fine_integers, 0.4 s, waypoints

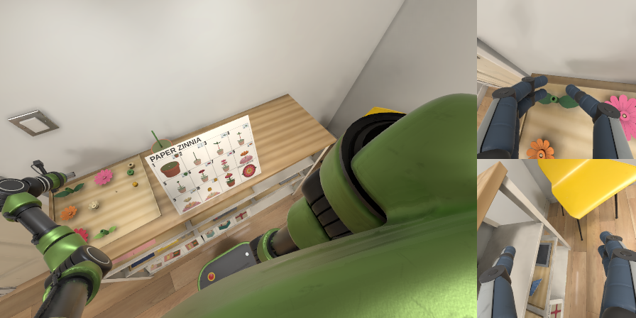R 201 -597 801, 37 -68 -63, -92 -20 -33, 126, tips 0 -75 146, 12 74 147, -12 74 147. L 746 467 967, 64 28 -71, 12 -96 -26, 28, tips 0 23 146, 12 -22 146, -12 -22 146. Base. Camera 93 -32 1660, 46 -26 -85, -48 -88 0
20141,-59739,80067,19111,-17917,11793,12610,0,-7485,14559,1152,7362,14675,-1152,7362,14675,74551,46675,96733,-26640,-348,-10090,2779,0,2304,14571,1152,-2187,14626,-1151,-2185,14641,0,0,0

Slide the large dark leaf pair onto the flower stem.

20160,-59790,80023,19108,-17928,11799,12610,0,-7483,14560,1151,7360,14675,-1152,7360,14675,74632,48558,93686,-26493,-623,-9540,2809,0,2275,14560,1152,-2123,14716,-1151,-2194,14635,12,61,0
